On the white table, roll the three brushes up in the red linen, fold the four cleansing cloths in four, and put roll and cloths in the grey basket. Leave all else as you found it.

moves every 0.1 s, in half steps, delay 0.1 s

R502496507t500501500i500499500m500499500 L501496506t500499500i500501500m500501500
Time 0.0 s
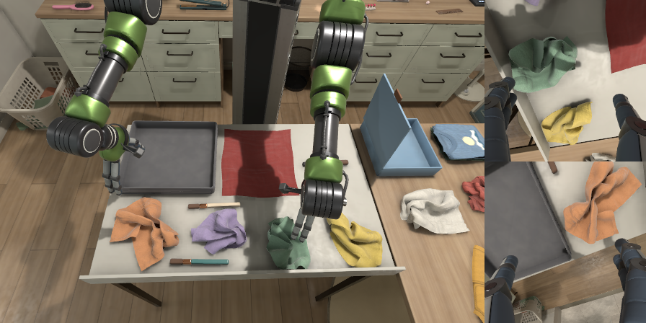C556 R428665350500600500471500404126t500425646i512574647m488574647e444578411 L552677323500600500529500596126t500575645i512426647m488426647e560589386

R501500506497500500500t500509500i500491500m500491500 L501500506496500502500t500491500i500509500m500509500
R501506506496500502500t500512500i500488500m500488500 L501506508489500504500t500488500i500512500m500512500
R499514504493500502500t500511500i500489500m500489500 L502516520479500507500t500489500i500511500m500511500
R499522504489500504500t500510499i500490499m500490499 L504522534471500508500t500489500i500511500m500511500
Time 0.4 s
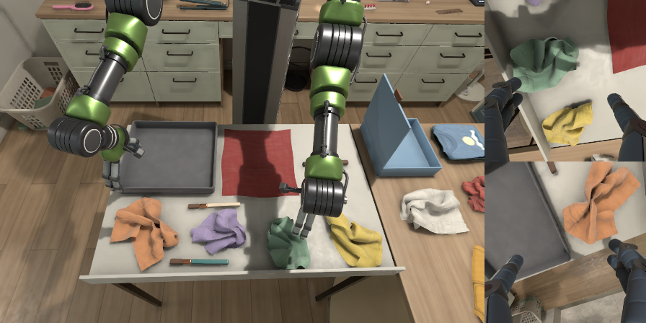C556 R428666349499600499471499404109t500436646i512562647m488562647e445580412 L552679323498600496529505596109t500564646i512437647m488437647e561594391

R499528504486500504500t500511500i500489500m500489500 L508526555467500509500t500489500i500511500m500511500
R501530506483500505500t500511500i500489500m500489500 L511526580464500510500t500489500i500511500m500511500
R501530506483500505500t500512500i500488500m500488500 L514524601470500509500t500489500i500511500m500511500
R501530506483500505500t500511500i500489500m500489500 L516518612474500507500t500489500i500511500m500511500
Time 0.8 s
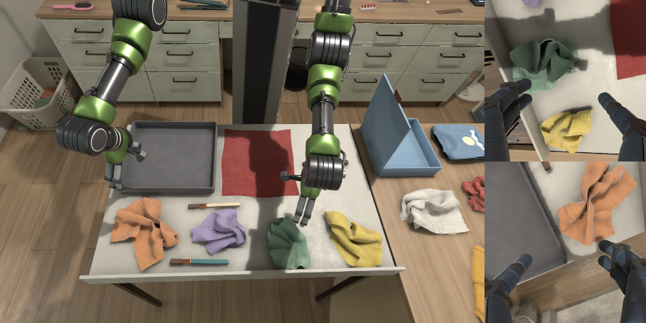C556 R428671349497600491471490405083t500449646i512549647m488549647e446587418 L553683333493597477528524593084t500551646i512450647m488450647e565612415

R501528508485500503500t500511500i500489500m500489500 L517514613481500505500t500489500i500511500m500511500
R501528511486500504500t500511500i500488500m500488500 L517514613486498504500t500489500i500511500m500511500
R503528515486500504500t500512500i500488500m500488500 L519514615492498504500t500489500i500512500m500512500
R505528519485500506500t500512500i500488500m500488500 L519514615495498503500t500488500i500512500m500512500
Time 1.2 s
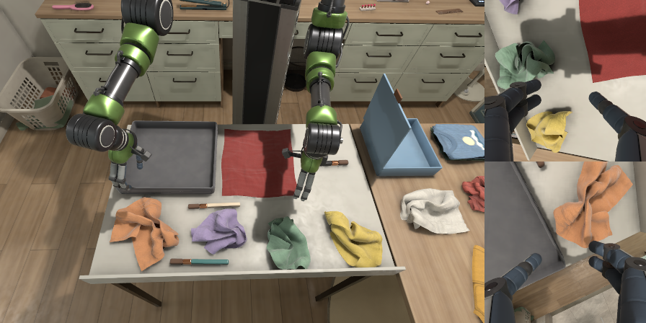C556 R428676350495598483471482406056t500463646i512536647m488536647e448594424 L556686351491594468527533590058t500538646i512463647m488463647e568619439

R507528526483500505500t500512500i500488500m500488500 L518512616495498503500t500488500i500512500m500512500
R508526532483500505500t500503500i500499500m500499500 L518512616t500493498i500505499m500505499
R507526536486500504500t500508498i500494499m500494499 L518510616t500496500i500504500m500504500
R507524536489500504500t500505500i500495500m500495500 L519510615t500494499i500505499m500505499
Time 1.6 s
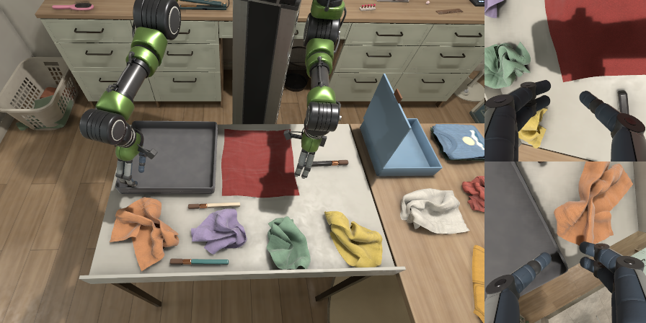C556 R429680353492597475472474408039t500472646i512528647m488528647e450601431 L558687368489593466526535590038t500528645i512473647m488473647e571621454

R509522537490500503500t500507498i500494499m500494499 L517510613t500488497i500510498m500510498
R510522539493500502500t500514496i500488497m500488497 L517512613t500497499i500503499m500503499
R510520542493500502500t500502499i500498499m500498499 L516510615503498500500t500504501i500498501m500498501
R510516542t500507499i500494499m500494499 L516510615
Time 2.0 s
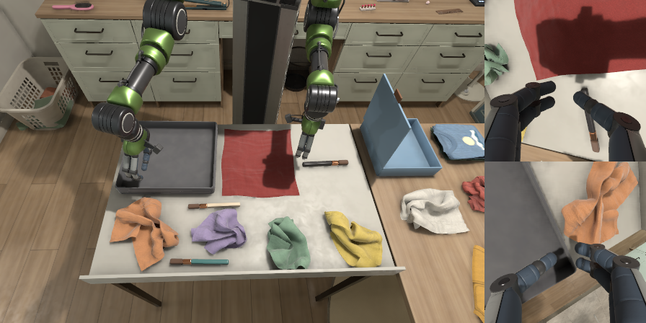C556 R430684359491595470472469409019t500483643i512519645m488519645e452607440 L561689386489593466526536590025t500520644i512479645m488479645e573619472

R510514542494500501500t500494503i500503502m500503502 L516508615504498498500t500504501i500497501m500497501
R510512542t500495502 L516510615504498498500
R510510542497500500500 L514508611507498498500
R510506539i500502500m500502500 L513508602
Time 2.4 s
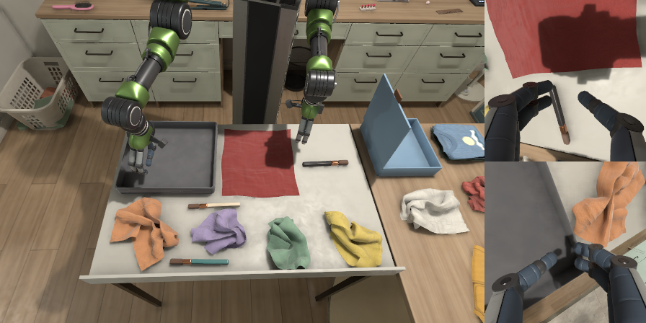C556 R432686366490594468472466410025t500479645i512520647m488520647e455613451 L564691407491594468525533591034t500526645i512475647m488475647e575613492

R509504533499500502500 L511506586506500499500
R507502526 L509504569506500499500
R505500519 L506502543
hold
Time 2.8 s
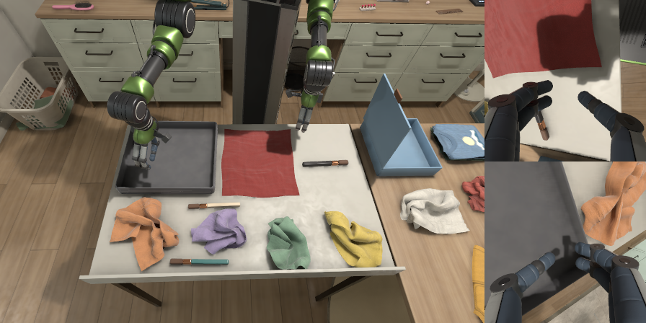C556 R433687371490594467473466410026t500478645i512521646m488521646e456615455 L565692418491595471525530592034t500526645i512475647m488475647e576610500

L501500508
hold
hold
L500500503
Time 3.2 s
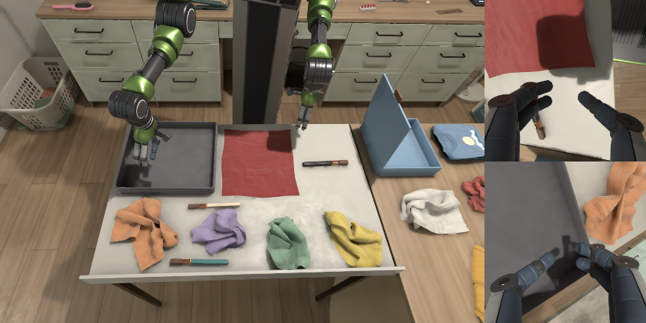C556 R433687371490594467473466410026t500478645i512521646m488521646e456615456 L566692420491595472525530592034t500526645i512475647m488475647e577609501

hold
R502498504 L501500506
hold
hold
hold
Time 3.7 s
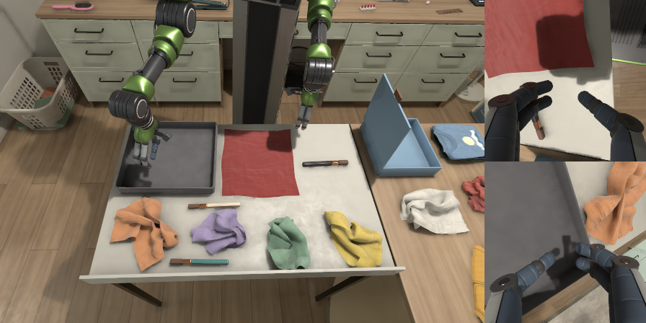C556 R433687372490594467473466410026t500478645i512521646m488521646e457615456 L566692420491595472525530592034t500526645i512475647m488475647e577608502

hold
B503501503
B512502512
B525504523
B537507534
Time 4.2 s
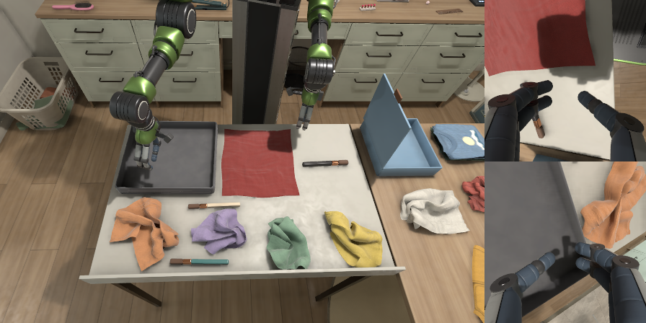C556 R436686366491594466475465410026t500478645i512521646m488521646e457615450 L567692418492595471522530593034t500526645i512475647m488475647e576608499

L500502490503500500500 B547509543
B553511550
B557512553
B557512553
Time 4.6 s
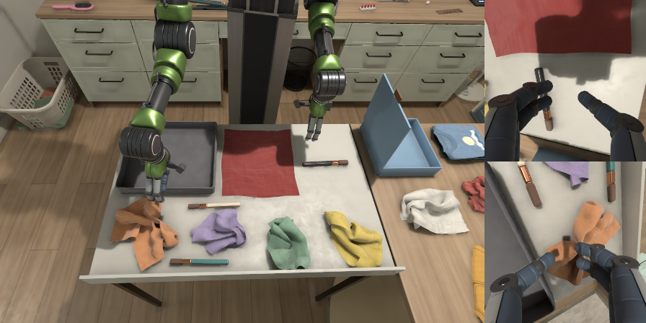C556 R452687332496594466488466407026t500478645i512521646m488521646e462615420 L575692402496596471509529595034t500526645i512475647m488475647e573609484

B553511551
B547510545
B538508537
B528506527
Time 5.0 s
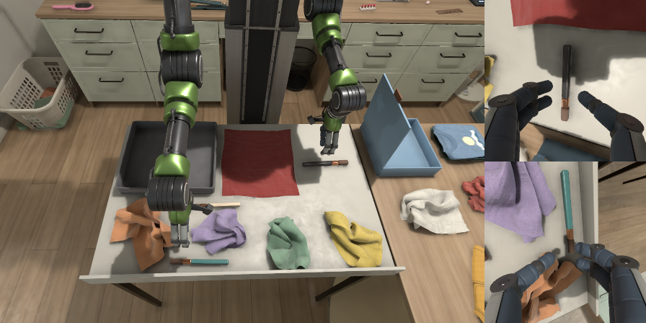C556 R473687304500594466500466406026t500478645i512521646m488521646e470615392 L585692389500596471497529596034t500526645i512475647m488475647e571608471

B515503515
hold
hold
hold
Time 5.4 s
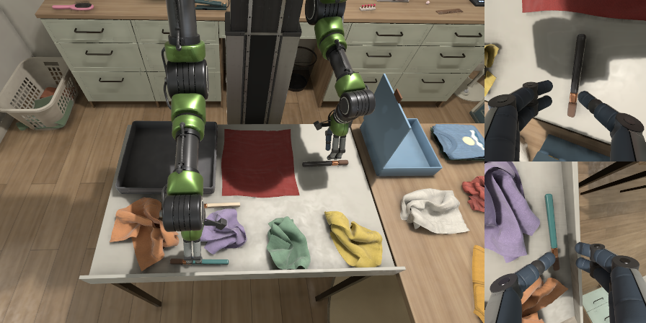C556 R477687299500594466503466406026t500478645i512521646m488521646e472615387 L588692387501596471494529596034t500526645i512475647m488475647e571608468

hold
hold
hold
hold
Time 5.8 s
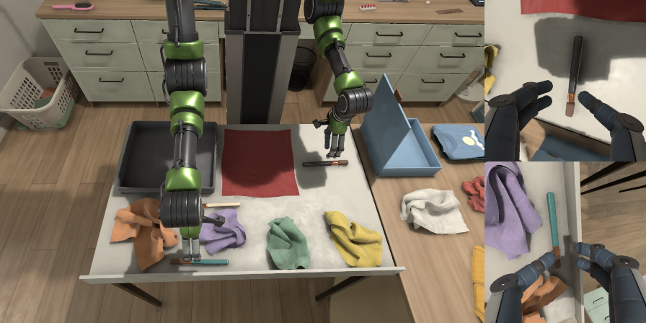C556 R477687299501594466503466406026t500478645i512521646m488521646e472615387 L587692388501596471494529595034t500526645i512475647m488475647e572609468

hold
hold
hold
hold
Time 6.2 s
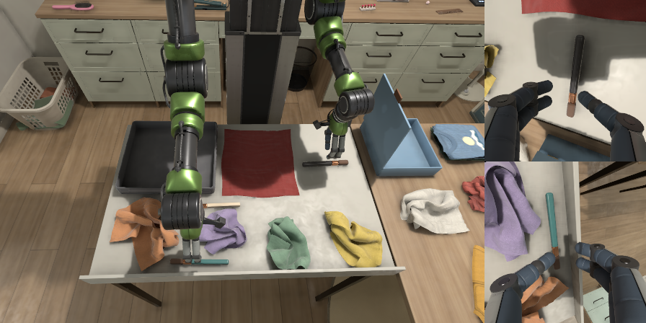C556 R477687299501594466503466406026t500478645i512521646m488521646e472615387 L587692387501596471494529595034t500526645i512475647m488475647e572609468

hold
hold
Rt500513499i500513501m500513501
hold
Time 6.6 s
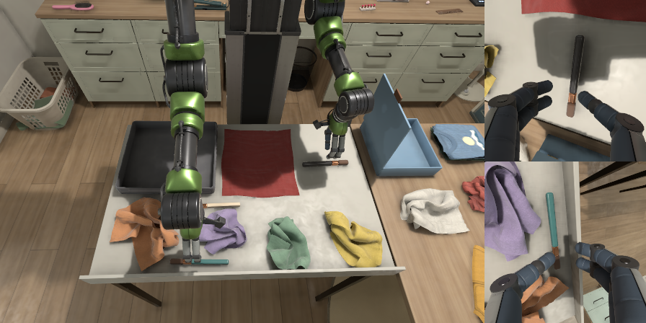C556 R477687299501594466503466406026t500480645i512523647m488523647e472615387 L587692387501596471494529596034t500526645i512475647m488475647e572609468

Rt500513499i500513501m500513501
Rt500511498i500513500m500513500
Rt500507498i500512499m500512499
Ri500510499m500510499
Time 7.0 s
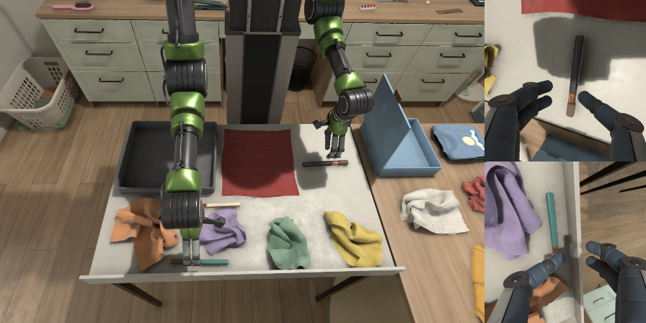C556 R477687299501594466503466406027t500494644i512538647m488538647e472615387 L587692387501596471494529595034t500526645i512475647m488475647e572609468

hold
hold
hold
R499506504 L500506503503500500500
R499516507503500500500 L502512501506500499500
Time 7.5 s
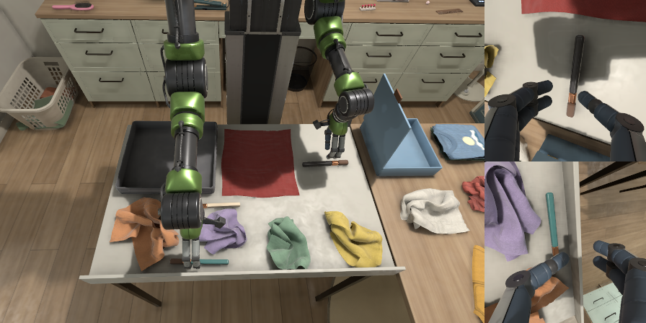C556 R477687299501594466503466406032t500496643i512545647m488545647e472615387 L587692387501596471494529595034t500526645i512475647m488475647e572609468

R498528512506502499500 L503522500510500500500
R498536512508502499500 L502528497512500502500
R497540513508502499500 L502534497514500501500
R498542512508502499500 L502534497514500501500
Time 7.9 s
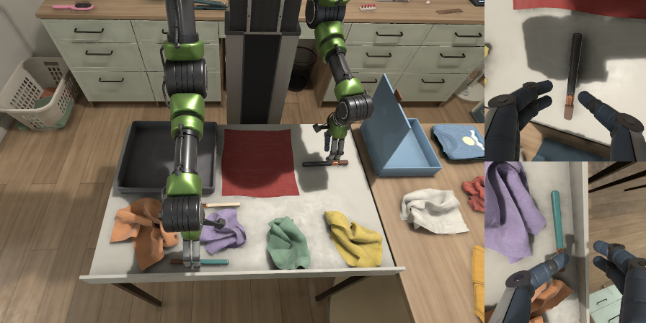C556 R477693301501595469502469405032t500496643i512546647m488546647e472615385 L588697387500597477494523597034t500526645i512475647m488475647e573611463

R499538514 L503532500513500500500
R499536514506502499500 L503528500513500500500
R498528512506502499500 L502524501510500500500
R498520509 L501518498507500501500
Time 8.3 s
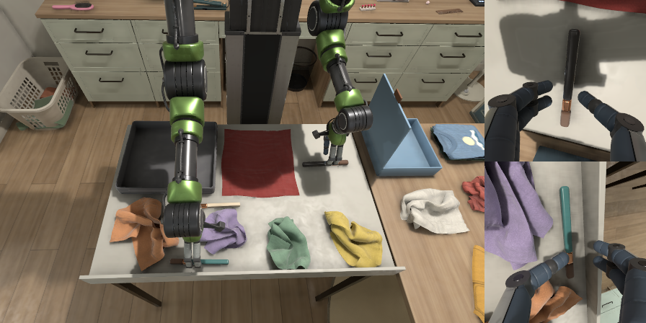C556 R476699303501596473500473404032t500496643i512546647m488546647e472614383 L588702387500599484494516599034t500526645i512475647m488475647e574614458

R499512504
hold
hold
hold
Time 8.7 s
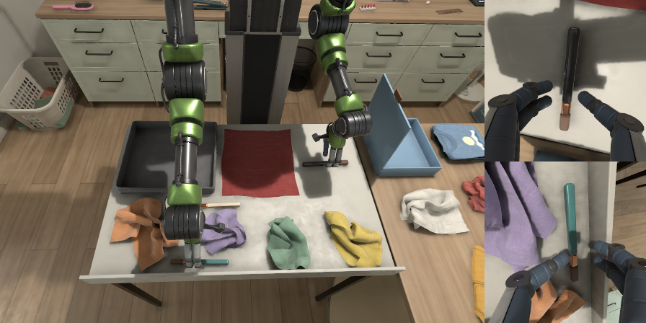C556 R476701303501597474500474403032t500496643i512546647m488546647e472613382 L588703387500599486494514599034t500526645i512475647m488475647e574614456

L500500503
R502500501 L500502503
R502504501 L500504503503500500500
R502508501 L499506502
R500512503 L500508500506500499500
R500514503 L499508502
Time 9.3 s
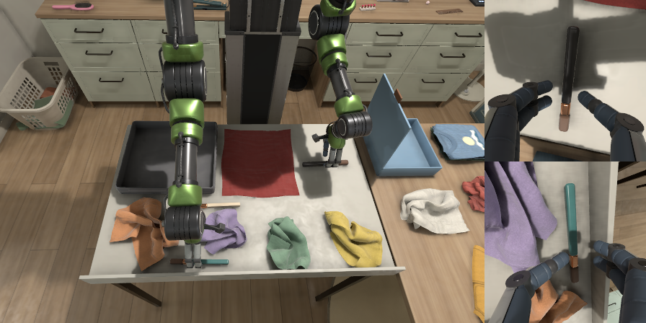C556 R476702303501597474500474403032t500496643i512546647m488546647e472613382 L588704387500599487494513599034t500526645i512475647m488475647e575615455

R500514503502500501500 L499510502506500499500
R499514502 L499510502
R499514502 L500510500506500499500
R499514502 L502510501
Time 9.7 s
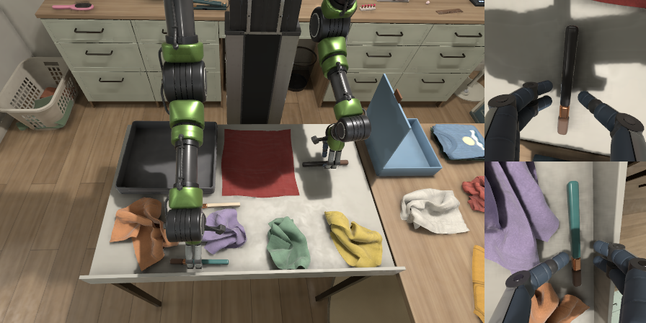C556 R476704303500597475500475403032t500496643i512546647m488546647e472613380 L588705387500599490494510599034t500526645i512475647m488475647e575615454

R500514503501500498500 L502508501506500499500
R500514503 L500510503504498501500
R500514503 L499508502504498501500
R500514503 L500510500504500501500
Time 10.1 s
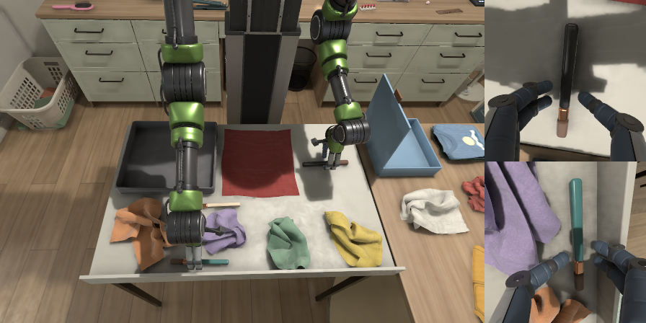C556 R476707303501597475500475403032t500496643i512546647m488546647e472611378 L588707387500600493493507600034t500526645i512475647m488475647e576616451

R500512503 L500508500506500499500
R500512500 L500508500506500499500
R500510500502502501500 L499506502
L499506502503500500500
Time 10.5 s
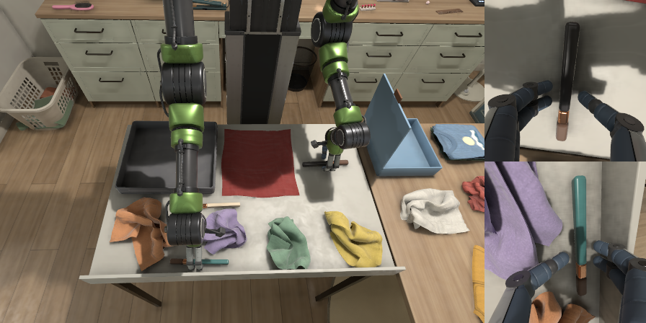C556 R476709303501597475500475403032t500496643i512546647m488546647e472611377 L588709387501600496493504600034t500526645i512475647m488475647e576617450

R500504503
R500500503500500500500
hold
hold
hold
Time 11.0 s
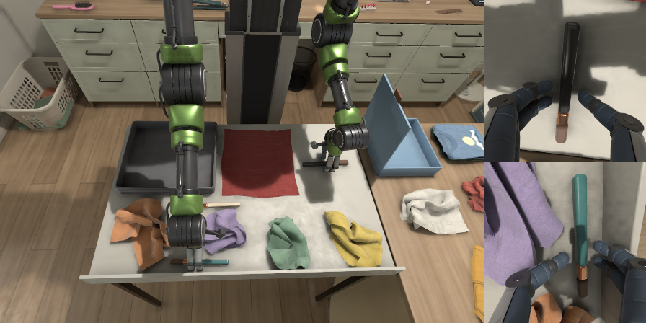C556 R476710303500597476500476403032t500496643i512546647m488546647e472610376 L588709387501600497493503600034t500526645i512475647m488475647e577617449

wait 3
L500498500
hold
hold
R500502503506500499500t500498503i500495500m500495500 L500500500502500501500t500496500i500505500m500505500
R499502504510500500500 L500502500503500502500
Ri500495500m500495500 Lt500496500i500505500m500505500
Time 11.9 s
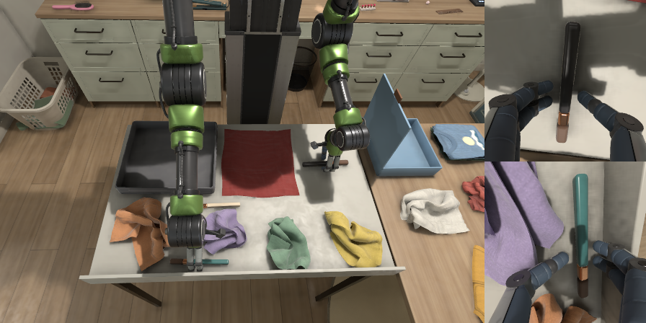C556 R476710304501597477499477403031t500495644i512544647m488544647e472610375 L588709386501600497493503600030t500524645i512477647m488477647e577617448

Ri500495500m500495500 Lt500496500i500505500m500505500
Rt500499501i500495500m500495500 Lt500496500i500505500m500505500
Ri500495500m500495500 L500500503t500496500i500505500m500505500
Ri500495500m500495500 Lt500496500i500505500m500505500
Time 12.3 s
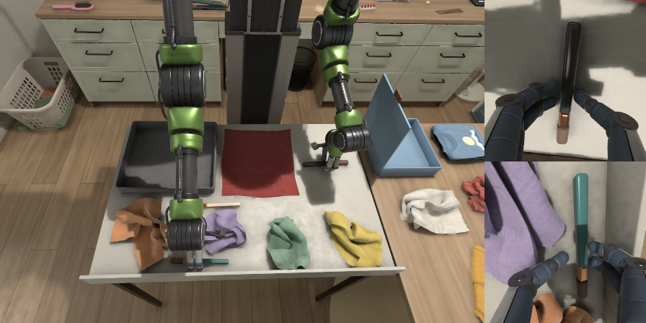C556 R476710304500598480500480402024t500496645i512538647m488537647e473608372 L588709386500600498493502600018t500519645i512483647m488483647e577617447

Ri500495500m500495500 Lt500496500i500505500m500505500
Ri500495500m500495500 Lt500499500i500501500m500501500
Ri500495500m500495500 Lt500495498i500504498m500504498
Ri500495500m500495500 Lt500490496i500508497m500508497
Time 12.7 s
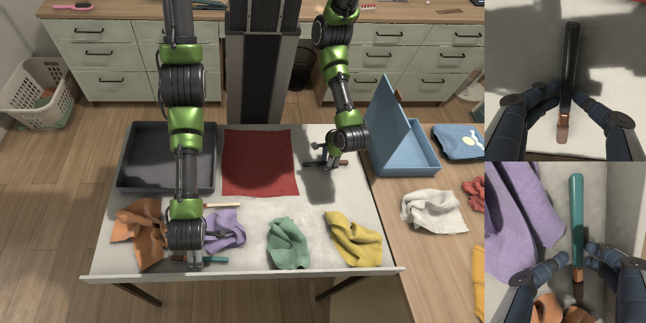C556 R476710304500598480500480402019t500496645i512533647m488533647e473608372 L588709386500600498493502600016t500518646i512485647m488485647e577617447

Ri500495500m500495500 Lt500487495i500510496m500510496
Ri500495500m500495500 Lt500488495
Ri500495500m500495500 Li500510496m500511496
Rt500499500i500499500m500499500
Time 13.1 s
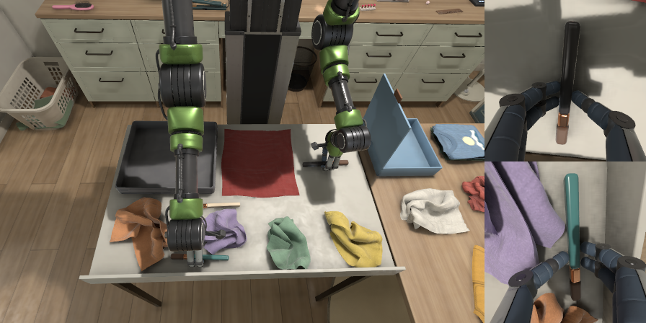C556 R476710304500598480500480402015t500496645i512528647m488528647e473608372 L588710386500600498493502600014t500516645i512485647m488485647e577617447

Rt500504498i500497499m500497499 Li500511496
Rt500509495i500493498m500493498
Rt500512494i500490497m500491497
Rm500491498
hold
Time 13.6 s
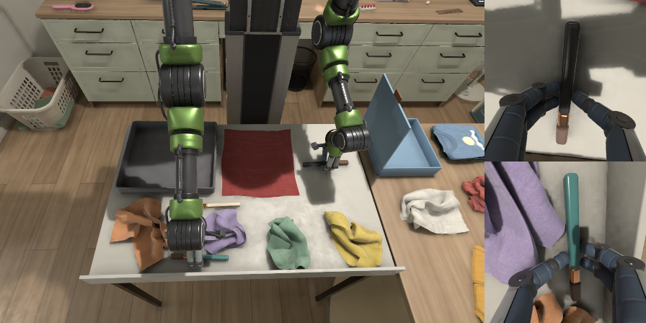C556 R476710304500598480500480402012t500498644i512527646m488527646e473608372 L588710386500600498493502600014t500516645i512486647m488486647e577617447

Rt500509496
hold
R500488503m500490498 L499496502
R501468506493498499500 L500492503497500500500
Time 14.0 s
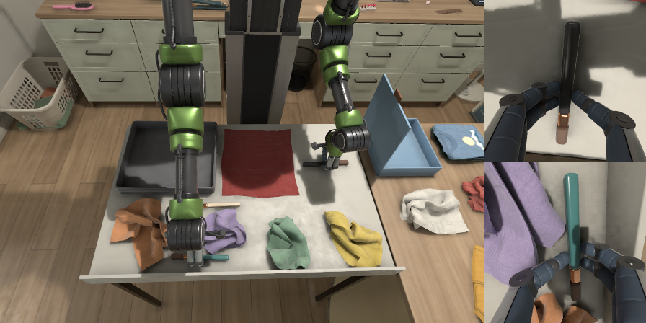C556 R476710304500598480500480402012t500498644i512527646m488527646e473608372 L588710386500600498493502600014t500516645i512486647m488486647e577617447

R503444515487498500500 L500486503493502499500
R508424535480498499500t500506497i500494499 L500482503490502500500
R516418556478500498500t500500499i500497500m500497499 L500478503486500499500
R528430581480500499500t500489505i500503502m500502502 L500480503486500499500
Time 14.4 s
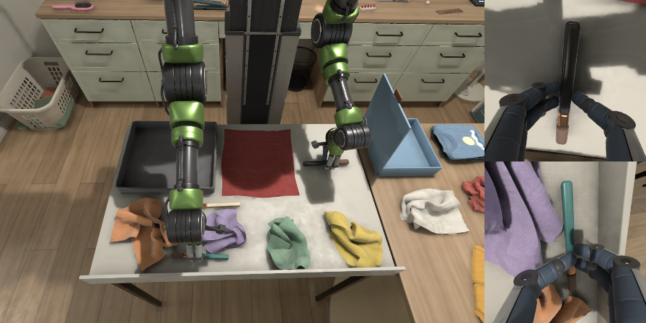C556 R477701306501596474500474404000t500506640i512518644m488518645e472616389 L588708386500600495494505600014t500516645i512486647m488486647e576616451

R532452582i500500502m500499502 L499484504488500498500
R525474558i500499502m500499502
Rt500496502m500496501
R504498508i500496500m500495500 L500498497
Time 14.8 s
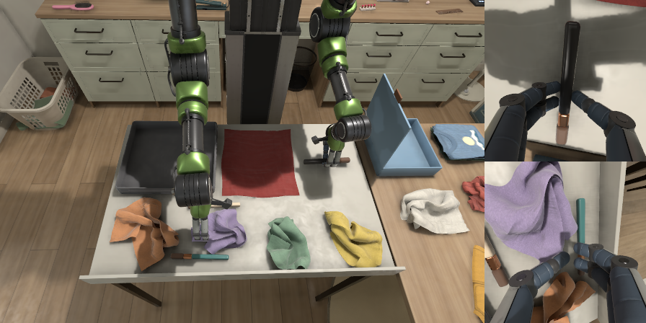C556 R481694317501594467500467406005t500497645i512519646m488518646e472619403 L588705387500599489494511599014t500516645i512486647m488486647e575615454

Ri500495500m500495500
Ri500495500m500495500
Ri500495500m500495500
Ri500495500m500495500
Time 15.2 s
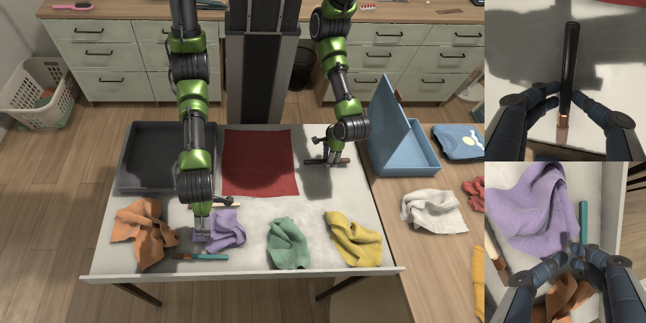C556 R482694317501594467500467406001t500495645i512514647m488513647e472620404 L588705386501599489494511599014t500516645i512486647m488486647e575615454

Ri500495500m500495500
R502498504i500495500m500495500
R503500505i500495500m500495500
R505500507i500497500m500499500
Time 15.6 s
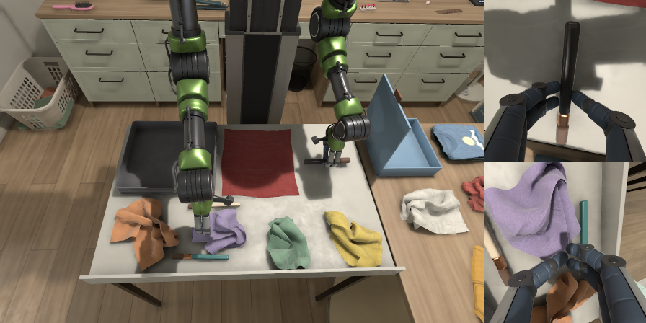C556 R482694318501594467500467406000t500495645i512508647m488507647e472620404 L588705386500599489494511599014t500516645i512486647m488486647e575615454

R504502508t500505498i500497499m500496498
R505500509t500508496i500495497m500493497
R505500509t500511494i500493496m500491496
R505500509t500504498i500497499m500496498
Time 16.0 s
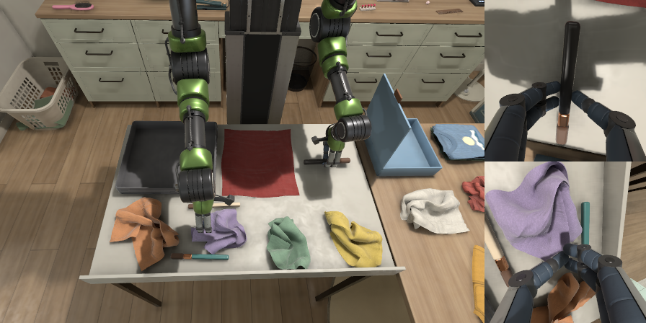C556 R482694318501594467500467406000t500497645i512506646m488505646e472620405 L588705386500599489494511599014t500516645i512486647m488486647e575615454

R505500509t500501500i500501500m500499499
R505500509
R505500509i500499500
R504500508
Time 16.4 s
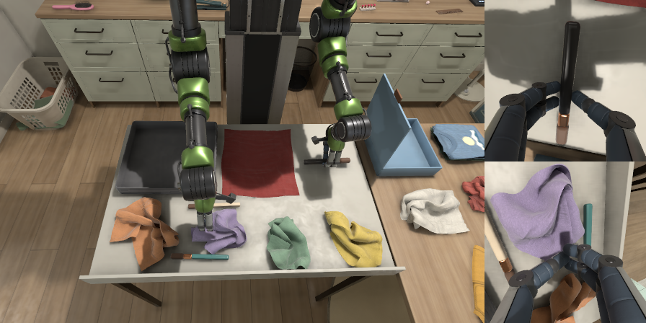C556 R483694320501594467500467406000t500497645i512506646m488505646e472620406 L588705386500599489494511599014t500516645i512486647m488486647e575615454

R504502508
R505502509503500500500i500499499
R505502509
R504500511
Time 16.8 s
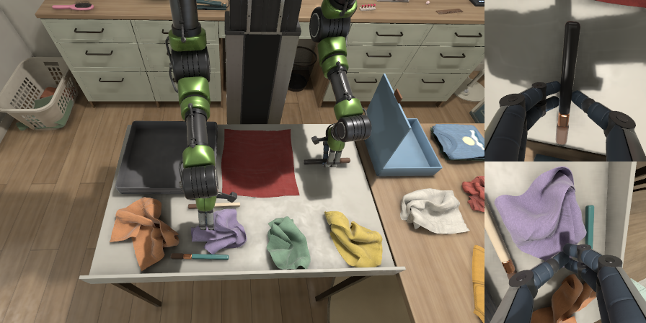C556 R484695321501594467500467406000t500497645i512506646m488505646e472620407 L588705386500599489494511599014t500516645i512486647m488486647e575615454

R505500509
R505500509i500499500
R505502509
R505502509
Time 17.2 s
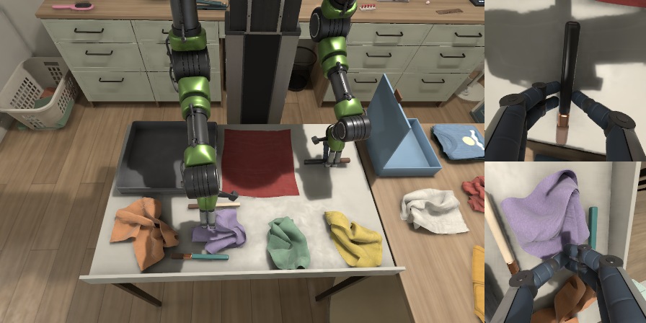C556 R485695322501595468500468405000t500497645i512506646m488505646e472620407 L588705386500599489494511599014t500516645i512486647m488486647e575615454

R505502509
R505500509
R505500509
R505500509
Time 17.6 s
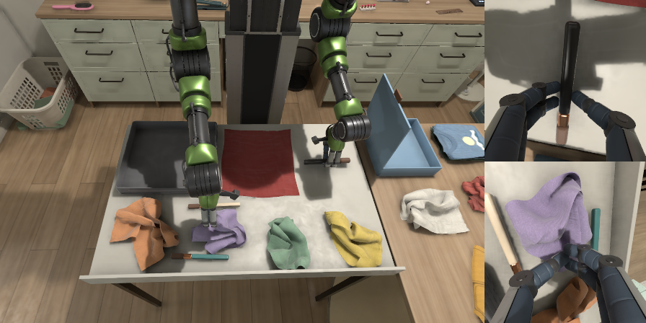C556 R486695323501595468500468405000t500497645i512506646m488505646e472620408 L588705386500599489494511599014t500516645i512486647m488486647e575615454

R505500509
R504500508
R504500508
R504502508
